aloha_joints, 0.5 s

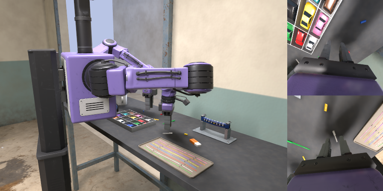R joints 94 35 74 115 -66 -91 -35, 414 -77 45, 1 0 -100, -62 -78 -1, 30. L joints 121 45 48 118 -57 -75 33, 436 181 69, 0 0 -100, 77 64 0, 30. Torso joints 710. Base. Camera -86 -891 434, 40 88 -24, 91 -41 0
[2.111, 0.781, 0.831, 2.056, -1.002, -1.309, 0.580, 0.32, 1.644, 0.619, 1.290, 2.003, -1.155, -1.580, -0.617, 0.32, 0.710, 0.000, 0.000, 0.000]

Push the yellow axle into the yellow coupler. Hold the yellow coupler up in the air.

[2.019, 0.554, 0.915, 1.890, -0.948, -1.275, 0.625, 0.32, 1.698, 0.642, 1.279, 1.834, -1.053, -1.595, -0.451, 0.32, 0.708, 0.000, 0.000, 0.000]
